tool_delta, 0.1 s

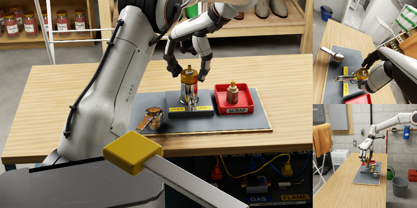R 70 729 1290, 1 100 1, -85 0 52, 55, tips 21 28 176, 34 104 178, 9 105 177, -14 57 94, -30 56 84. Camera 858, -2 54 84, 100 3 0

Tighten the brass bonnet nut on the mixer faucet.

R500500501499502462501t500500500i500499500m500501501r500499500l500500500
